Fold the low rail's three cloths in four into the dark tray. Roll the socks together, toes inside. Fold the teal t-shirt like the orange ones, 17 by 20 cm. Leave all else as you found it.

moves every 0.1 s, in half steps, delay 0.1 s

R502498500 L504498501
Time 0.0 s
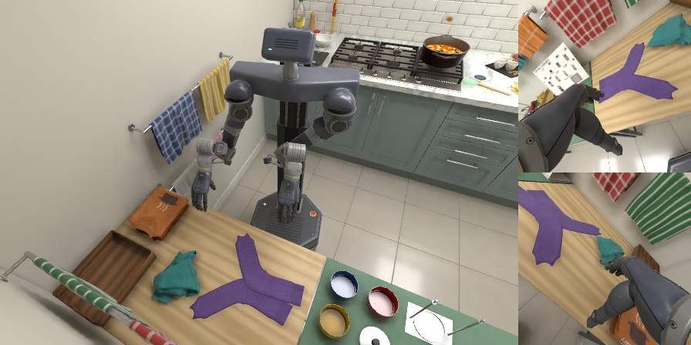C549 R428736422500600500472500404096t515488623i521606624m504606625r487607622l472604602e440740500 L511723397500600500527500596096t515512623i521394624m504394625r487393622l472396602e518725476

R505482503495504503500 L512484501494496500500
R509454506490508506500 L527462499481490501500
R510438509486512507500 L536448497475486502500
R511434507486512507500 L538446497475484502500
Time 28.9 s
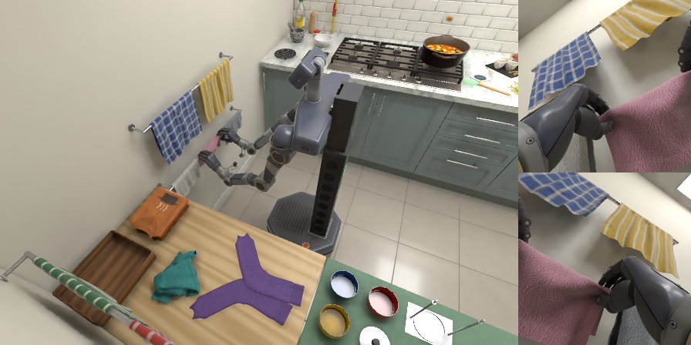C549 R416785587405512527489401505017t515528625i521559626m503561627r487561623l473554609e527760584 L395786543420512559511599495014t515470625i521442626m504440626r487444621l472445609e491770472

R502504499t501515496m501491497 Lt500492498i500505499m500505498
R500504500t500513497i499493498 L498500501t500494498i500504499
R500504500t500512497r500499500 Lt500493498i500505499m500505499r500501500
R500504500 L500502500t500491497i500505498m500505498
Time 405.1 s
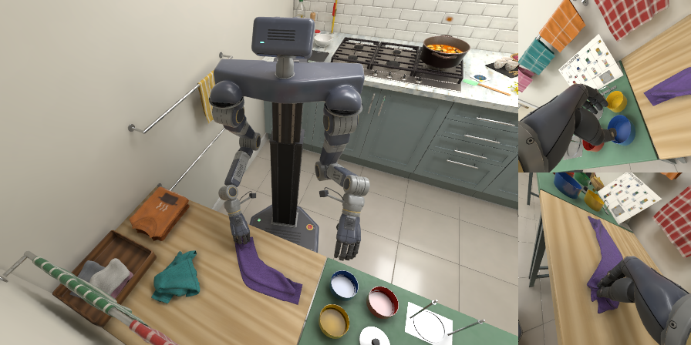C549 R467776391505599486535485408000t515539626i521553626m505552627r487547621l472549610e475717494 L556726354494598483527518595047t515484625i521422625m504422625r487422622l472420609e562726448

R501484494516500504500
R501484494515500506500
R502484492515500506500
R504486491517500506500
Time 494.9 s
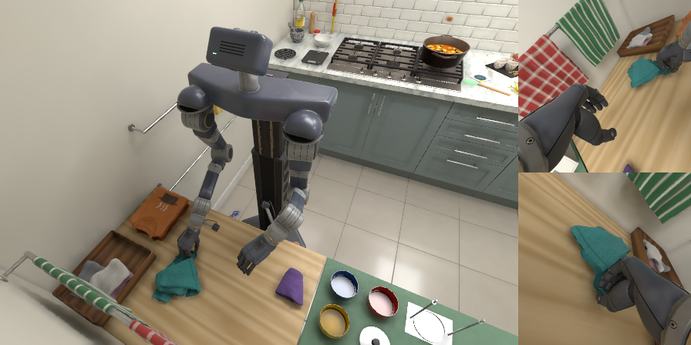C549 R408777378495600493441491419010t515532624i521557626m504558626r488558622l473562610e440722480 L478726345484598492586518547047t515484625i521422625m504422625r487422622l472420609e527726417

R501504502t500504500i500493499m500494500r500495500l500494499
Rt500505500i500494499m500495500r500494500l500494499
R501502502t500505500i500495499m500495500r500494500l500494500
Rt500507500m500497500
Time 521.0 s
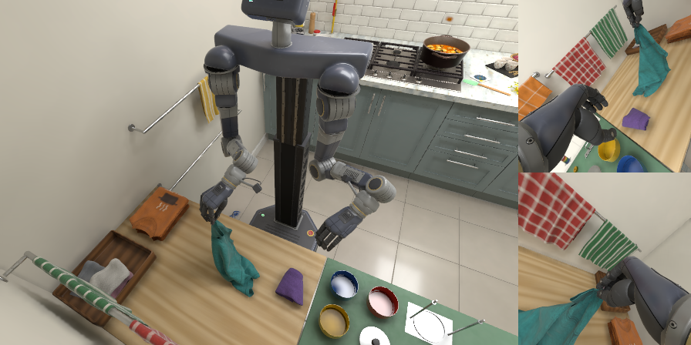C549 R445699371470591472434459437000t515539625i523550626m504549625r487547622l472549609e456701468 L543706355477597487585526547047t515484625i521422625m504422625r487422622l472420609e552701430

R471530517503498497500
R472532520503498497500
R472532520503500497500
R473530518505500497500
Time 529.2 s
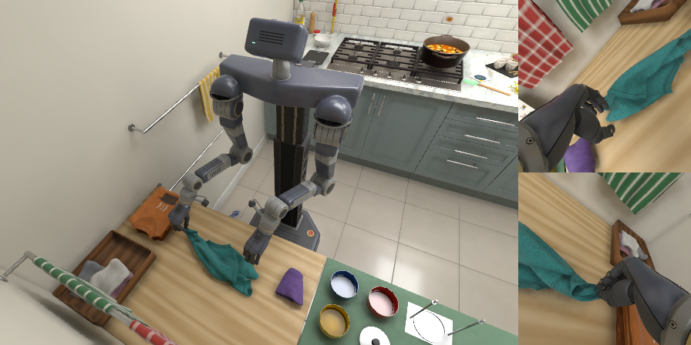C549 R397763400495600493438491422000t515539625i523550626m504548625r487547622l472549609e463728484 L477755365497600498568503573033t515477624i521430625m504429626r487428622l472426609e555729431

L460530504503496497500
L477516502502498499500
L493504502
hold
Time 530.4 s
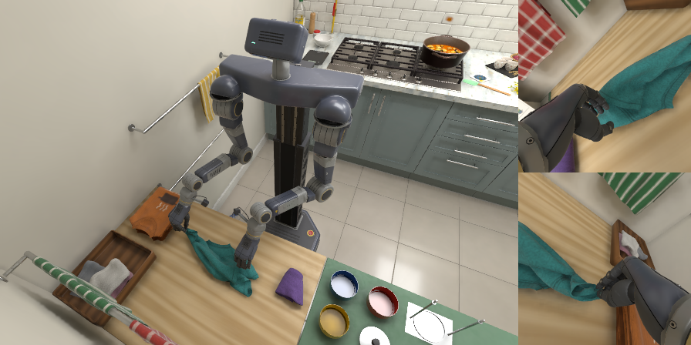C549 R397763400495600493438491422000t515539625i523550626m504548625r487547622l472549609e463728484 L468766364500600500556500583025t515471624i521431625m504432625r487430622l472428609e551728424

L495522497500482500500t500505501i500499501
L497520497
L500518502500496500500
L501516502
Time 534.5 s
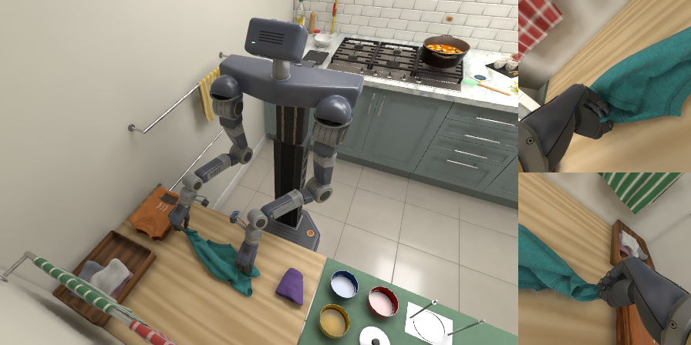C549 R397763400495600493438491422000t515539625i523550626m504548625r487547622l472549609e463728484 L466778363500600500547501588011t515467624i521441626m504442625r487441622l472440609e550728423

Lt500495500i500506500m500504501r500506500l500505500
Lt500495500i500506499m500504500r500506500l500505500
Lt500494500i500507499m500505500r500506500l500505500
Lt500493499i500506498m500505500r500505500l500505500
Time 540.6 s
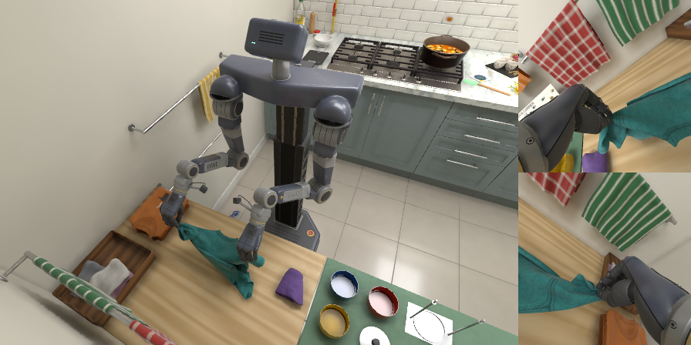C549 R399732388487597477452474416000t515539625i523550626m504549625r487547622l472549609e458729475 L471733353488597477543526586000t515461625i521448626m504449625r487453622l472451609e549728422

R495438480490496506500 L496438476490498506500
R495440480490496506500 L495438478490500506500
R493440478490496506500 L495438478488500505500
R493440478490496506500 L496438476488500505500
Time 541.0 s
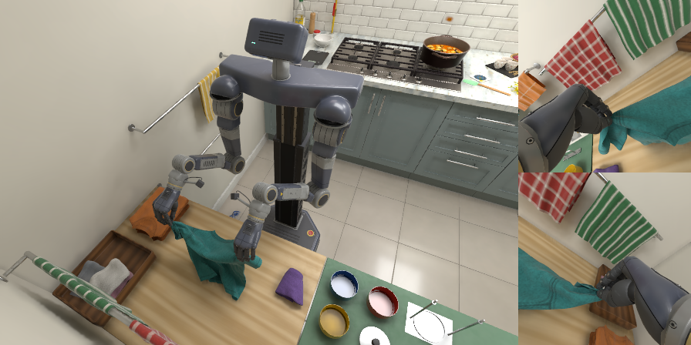C549 R397719382484594470456466417000t515539625i523550626m504549625r487547622l472549609e454728468 L470719347485594469541534584000t515461625i521448626m504449625r487453622l472451609e545726415

R493440480490498506500i496482492 L496438476491500504500
R493440480490498506500 L496440476491500504500
R492444475490498506500 L494446476490500506500
R488450472491498504500 L492450473490500506500
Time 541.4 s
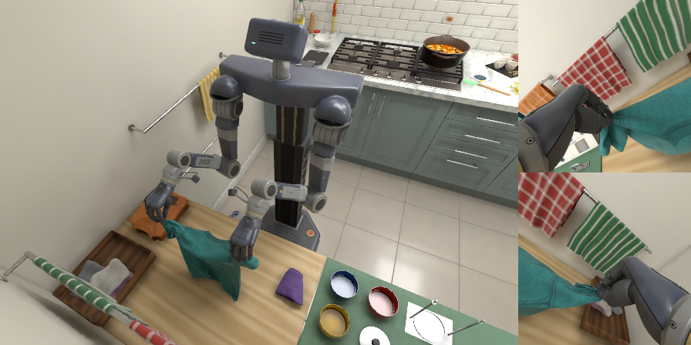C549 R395705377481591462460458419000t515539625i523549625m504548625r487547622l472549609e449726459 L468705341482591462540542581000t515461625i521448626m504449625r487453622l472451609e540724408

R487452472491500504500 L491452471491500504500
R487452472491500504500 L489452470491500504500
R487452472490500506500 L489452470490500506500
R487452472490500506500 L489450470490500506500e487478464
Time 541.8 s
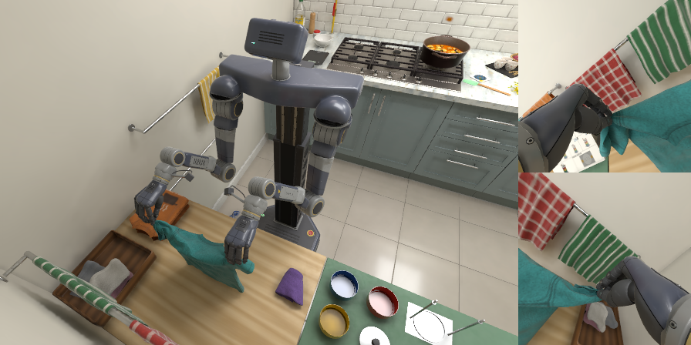C549 R392695370479587456461451422000t515539625i522549625m504548625r487547622l472549609e444722451 L465695333479587456538549578000t515461625i521448626m504449625r487453622l472451609e536720401

R488452472491500504500 L491452471491500504500
R488452472491500504500 L491452471491500504500
R487450472490500506500 L491452471490500506500
R487450472490500506500 L491452471490500506500
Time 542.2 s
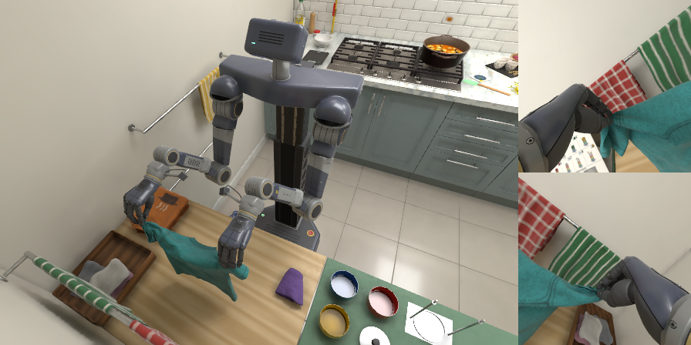C549 R388684363476583451463445425000t515539625i522549625m504548625r487547622l472549609e440718444 L463684326476583450537556575000t515461625i521448626m504449625r487453622l472451609e533715393

R487452472491500504500 L491452471491500504500
R487452472491500504500 L489452470491500504500
R487452472490500506500 L489450470490500506500
R488456474491500504500 L490454473492500506500
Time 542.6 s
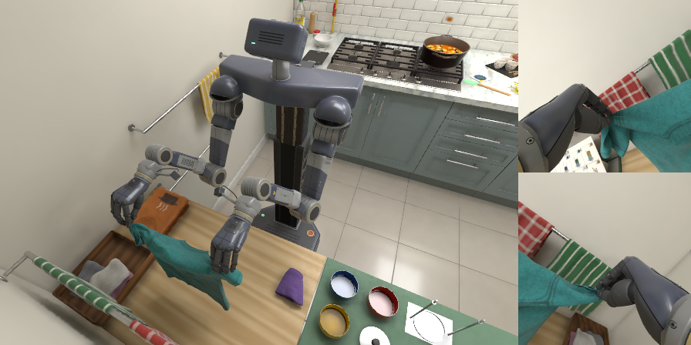C549 R385673355473579445465439429000t515539625i522549625m504548625r487547622l472549609e436713437 L460673319473579444535562571000t515461625i521448626m504449625r487453622l472451609e529710387

R493472486495500503500 L496472484495500503500
L500490498
R503496503
hold
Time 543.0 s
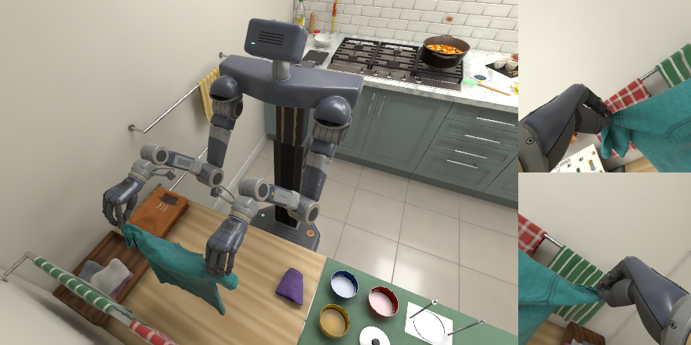C549 R383669352472577443466436431000t515539625i522549625m504548625r487547622l472549609e434709433 L458668315472577442534564569000t515461625i521448626m504449625r487453622l472451609e528706384

hold
hold
hold
hold
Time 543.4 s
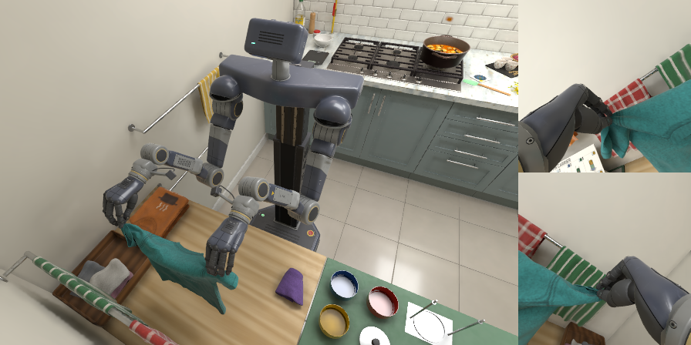C549 R383669352472577443466436431000t515539625i522549625m504548625r487547622l472549609e434709433 L458668316472577442534564569000t515461625i521448626m504449625r487453622l472451609e528706384

hold
hold
hold
R501498502
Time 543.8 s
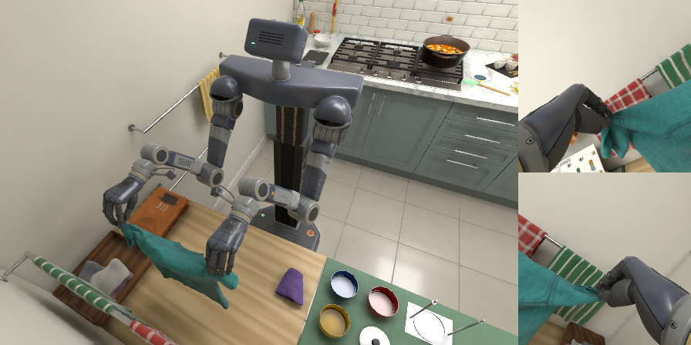C549 R383669352472577443466436431000t515539625i522549625m504548625r487547622l472549609e434709433 L458669316472577442534564569000t515461625i521448626m504449625r487453622l472451609e528706384

hold
hold
hold
hold
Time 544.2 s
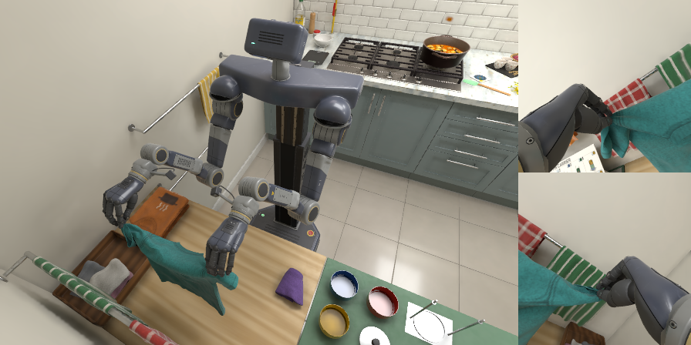C549 R383669352472577443466436431000t515539625i522549625m504548625r487547622l472549609e434709433 L458669316472577442534564569000t515461625i521448626m504449625r487453622l472451609e528706384

hold
hold
hold
hold
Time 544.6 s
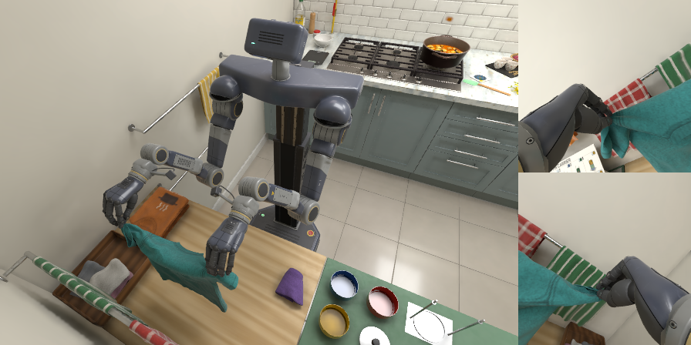C549 R383669352472577443466436431000t515539625i522549625m504548625r487547622l472549609e434709433 L458669316472577442534564569000t515461625i521448626m504449625r487453622l472451609e528706384

hold
hold
hold
hold
hold
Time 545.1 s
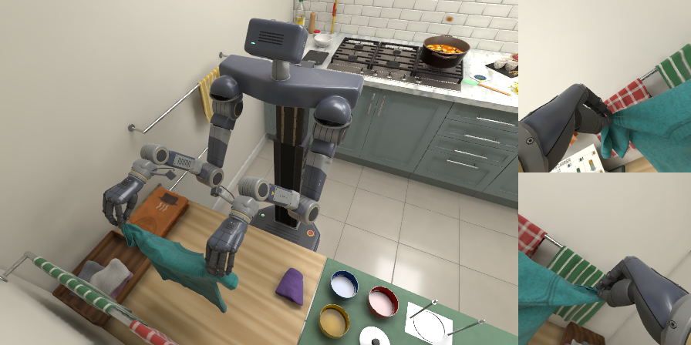C549 R383669352472577443466436431000t515539625i522549625m504548625r487547622l472549609e434709433 L458669316472577442534564569000t515461625i521448626m504449625r487453622l472451609e528706384

hold
R496518499 L496518499502500499500
R490538498502500499500 L491536496
R486544497505500497500 L487544495502500499500
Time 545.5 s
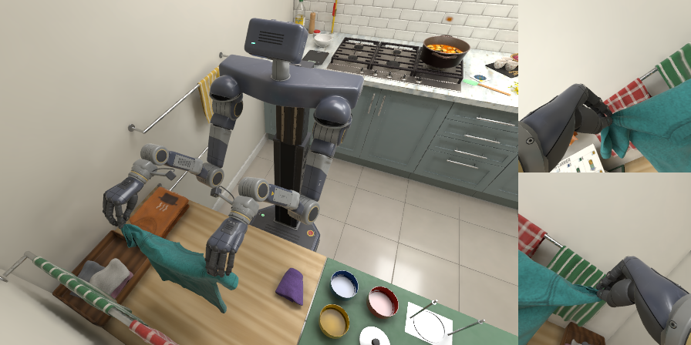C549 R383670352472577443466436431000t515539625i522549625m504548625r487547622l472549609e434710434 L458670315472577443534564569000t515461625i521448626m504449625r487453622l472451609e528707385

R486542497 L489544495504500499500
R486542497502500499500 L489544495504500499500
R486544497504500499500 L489542495504500499500
R488542497504500499500 L489542495504500499500
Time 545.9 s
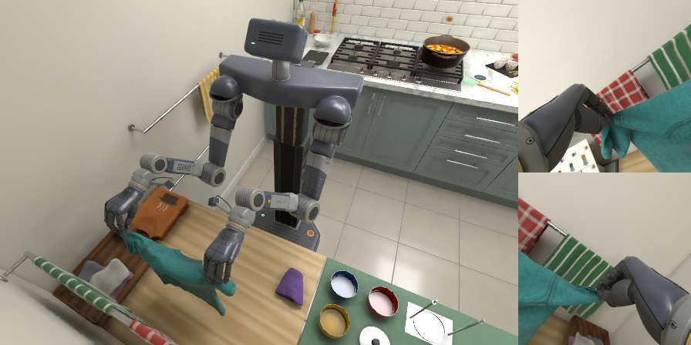C549 R379680351473579445465439429000t515539625i522549625m504548625r487547622l472549609e435713437 L455680314473579445535561571000t515461625i521448626m504449625r487453622l472451609e529710388

R489542495503500497500 L489542495503500497500
R487542495502500499500 L489542495503500497500
R488542497504500499500 L490540498504500499500
R499530506 L499532506
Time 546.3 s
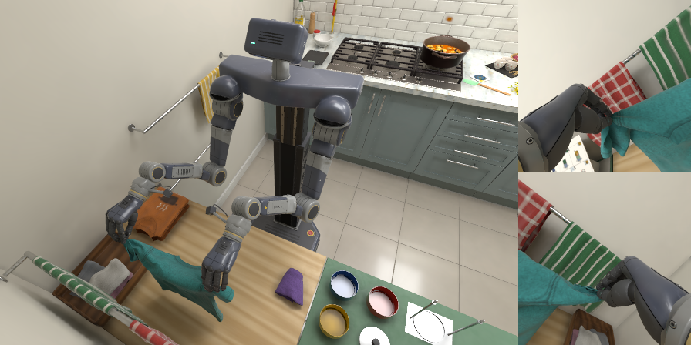C549 R376690350474581447464441427000t515539625i522549625m504548625r487547622l472549609e436715440 L452690312475581447536558573000t515461625i521448626m504449625r487453622l472451609e529711390

R505518512502500499500 L505520512502500499500
R508514517 L509514515
R508514517502500499500 L511514515502500499500
R509516515 L509516515
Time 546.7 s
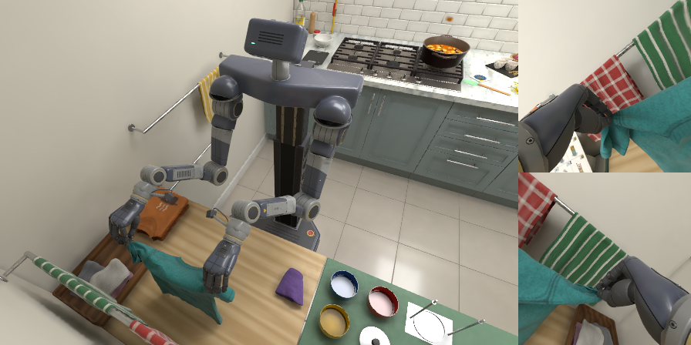C549 R376696351475583449464443426000t515539625i522549625m504548625r487547622l472549609e437717443 L452696314476583449536556574000t515461625i521448626m504449625r487453622l472451609e530714392

R509518515502500499500 L509518515502500499500
R510516519504500499500 L510516517504500499500
R511516521 L513514522
R513516524502500499500 L514516524502500499500
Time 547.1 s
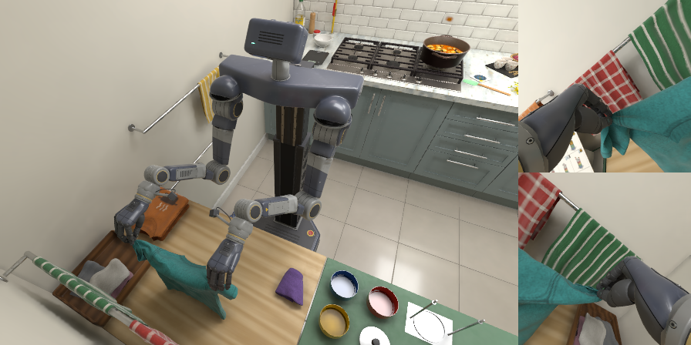C549 R378700355476584451463446425000t515539625i522549625m504548625r487547622l472549609e439719446 L454700317476584451537554576000t515461625i521448626m504449625r487453622l472451609e532716395

R513516524 L514516524
R513516524502500499500 L513518522502500499500
R513516524 L513518522502500499500
R511516521502500499500 L513516522502500499500
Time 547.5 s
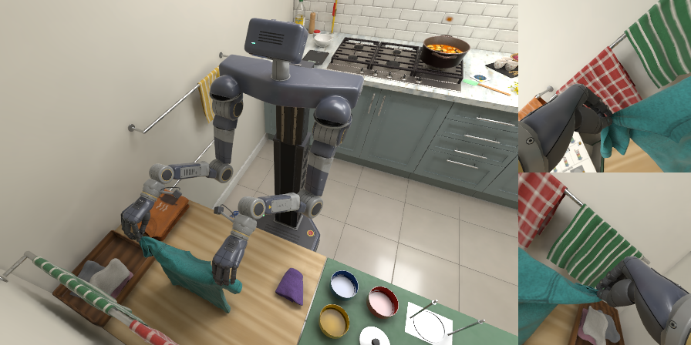C549 R380705360477585453462447424000t515539625i522549625m504548625r487547622l472549609e442721450 L456704322477585453537552576000t515461625i521448626m504449625r487453622l472451609e535719399

R511518521 L513516522502500499500
R513516524502500499500 L513516522502500499500
R513516524504500499500 L513518524502500499500
R514520526504500499500 L514522526504500499500
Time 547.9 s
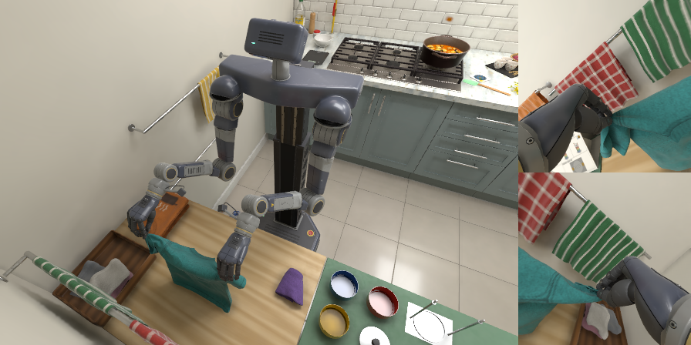C549 R382709365478586454462449423000t515539625i522549625m504548625r487547622l472549609e445724455 L459708327478586454538551577000t515461625i521448626m504449625r487453622l472451609e537721403

R515526529504500499500 L515526529504500499500
R515528531505500497500 L517528529505500497500
R515526529505500497500 L517526529505500497500
R515526529505500497500 L515526529505500497500
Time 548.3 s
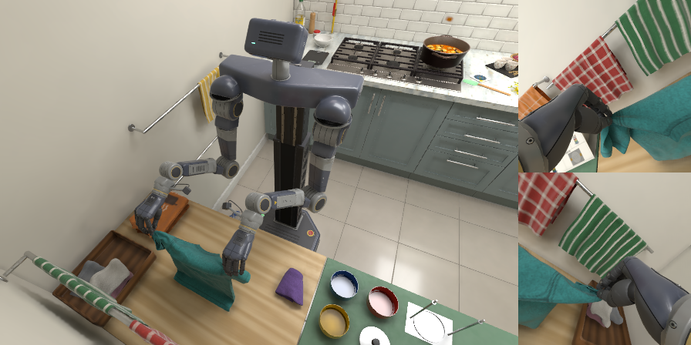C549 R385714371479588457461452421000t515539625i522549625m504548625r487547622l472549609e448726460 L462714333479588457539548579000t515461625i521448626m504449625r487453622l472451609e541724409

R515528529 L515526529505500497500
R513528528504500499500 L515528529505500497500
R513526530505500497500 L515528529504500499500
R515526531505500497500 L515526529504500499500
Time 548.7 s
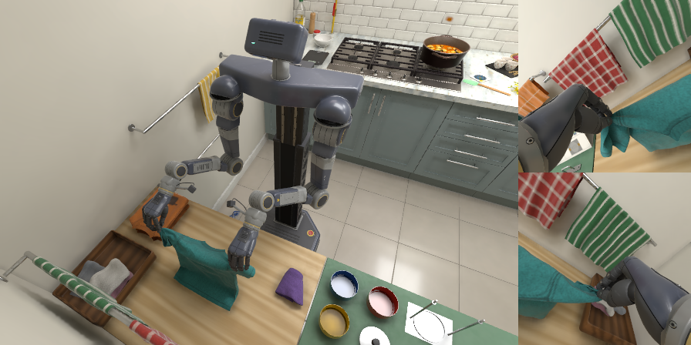C549 R388721377480589460460455420000t515539625i523549625m504548625r487547622l472549609e452728467 L465721339481590461540544581000t515461625i521448626m504449625r487453622l472451609e544726415

R515526529505500497500 L517526529505500497500
R515526529505500497500 L517528529505500497500
R515528529504500499500 L515528529505500497500
R513528530504500499500 L515526529505500497500
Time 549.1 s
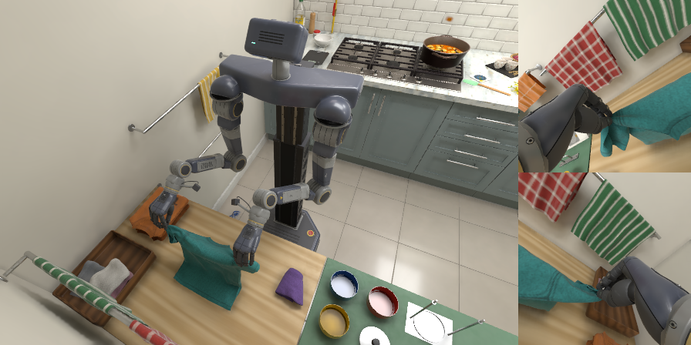C549 R391727383482591463459459418000t515539625i523549625m504548625r487547622l472549609e456728473 L469727346482592464540540582000t515461625i521448626m504449625r487453622l472451609e548728421

R513526530505500497500 L515528529
R515526529505500497500 L515528529504500499500
R515526529505500497500 L518526527505500497500
R515526531504500499500 L518524527505500497500
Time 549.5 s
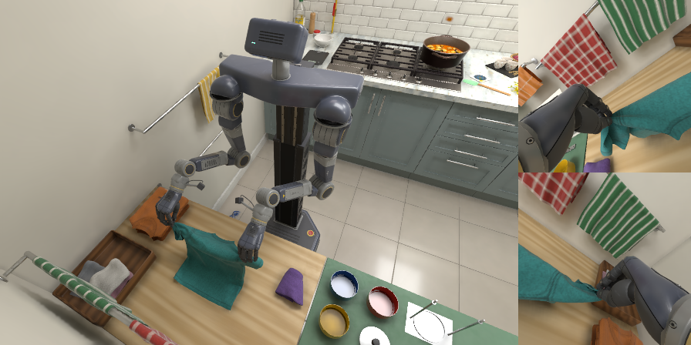C549 R394734390484593467459463417000t515539625i523549625m504548625r487547622l472549609e461729479 L472733352484593467541537584000t515461625i521448626m504449625r487453622l472451609e553729428

R515526531504500499500 L515526529
R515526529 L515526529502500499500
R513524528503498497500 L515526529505500497500
R513524528505498497500 L515526529505500497500
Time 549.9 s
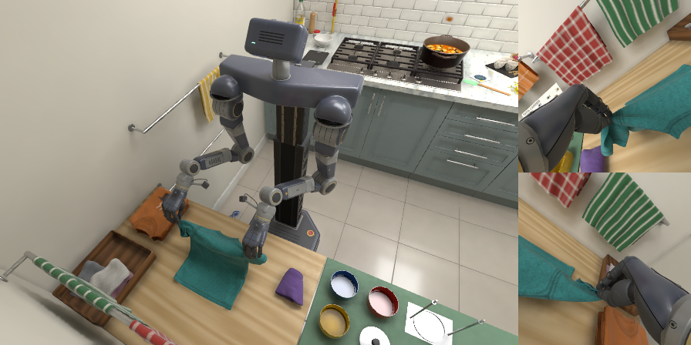C549 R397740396485594469458465416000t515539625i523549625m504548625r487547622l472549609e465728486 L475739358485594469541534584000t515461625i521448626m504449625r487453622l472451609e557729434

R515526529504500499500 L515526529504500499500
R515526531504500499500 L515526529504500499500
R515526531505500497500 L517526529503500497500
R513526528505500497500 L515526529503500497500
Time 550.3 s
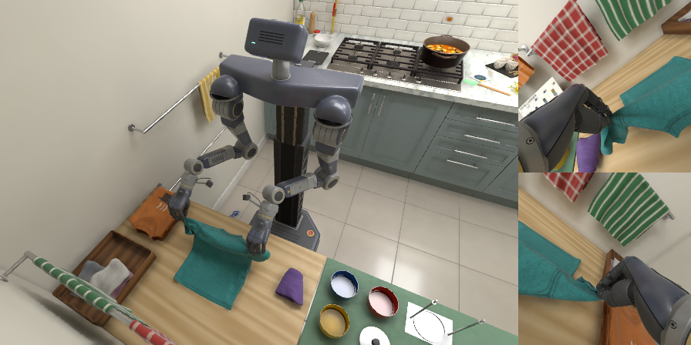C549 R400746403486595472458469415000t515539625i523549625m504548625r487547622l472549609e470726492 L478745364486595473542530586000t515461625i521448626m504449625r487453622l472451609e561728440

R513526528504500499500 L515526529504500499500
R515526531504500499500 L515526529504500499500
R513524528 L516524527505500497500
R508514517502500499500 L510514517
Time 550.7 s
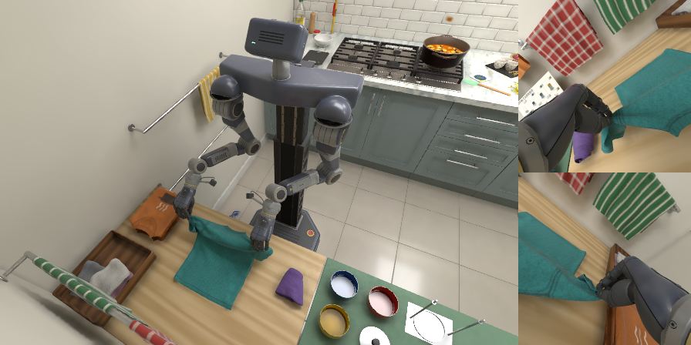C549 R403752409488596476458473414000t515539625i523549625m504548625r487547622l472549609e474724497 L482751371488596476542527586000t515461625i521448626m504449625r487453622l472451609e565726446

hold
L501500502
hold
R501498502
